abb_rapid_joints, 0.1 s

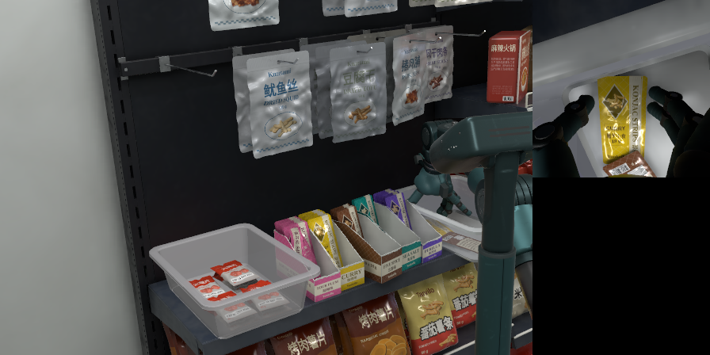R joints -23 40 48 -1 77 86, 704 292 1126, 24 11 -96, 47 -88 2, 63, tips 0 -42 144, 35 103 129, 12 39 146, -12 40 147, -35 100 131. Camera -968 250 1785, 91 27 -31, 26 -96 -7
MoveAbsJ [-22.9,39.8,47.8,-1.2,76.9,85.8], vmax, fine, tool0;
g_MoveTo 62.9;
Set_thumb [0.0,-41.5,144.5];
Set_index [34.5,102.6,129.0];
Set_middle [11.5,39.5,146.5];
Set_ring [-11.5,39.6,146.6];
Set_little [-34.5,100.5,131.1];

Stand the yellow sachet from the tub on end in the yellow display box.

MoveAbsJ [-23.0,41.1,46.4,-0.8,78.7,85.9], vmax, fine, tool0;
g_MoveTo 63.3;
Set_thumb [0.0,-42.1,144.5];
Set_index [34.5,103.1,129.4];
Set_middle [11.5,39.8,146.5];
Set_ring [-11.5,40.0,146.6];
Set_little [-34.5,103.5,128.2];
